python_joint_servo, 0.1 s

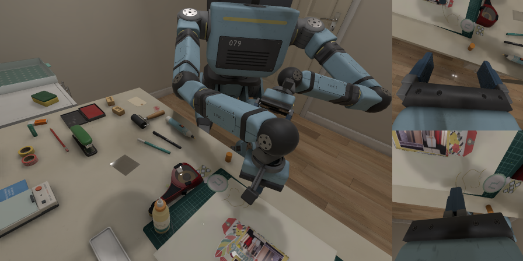R joints 70 0 -48 44 46 -102 -126, 792 -74 82, 0 0 -100, -37 -93 0, 0. L joints 64 28 -74 118 31 -69 -127, 564 1 136, 65 -45 -61, -57 -82 0, 94. Torso joints 150. Camera 1094 -244 493, -79 2 -61, -2 100 6
right.servo_j([1.230, 0.003, -0.843, 0.776, 0.801, -1.773, -2.200])
right.gripper.move(0.000)
left.servo_j([1.124, 0.490, -1.287, 2.058, 0.546, -1.208, -2.224])
left.gripper.move(0.094)
torso.move(0.150)

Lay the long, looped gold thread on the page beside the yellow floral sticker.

right.servo_j([1.199, 0.012, -0.877, 0.752, 0.812, -1.709, -2.212])
right.gripper.move(0.003)
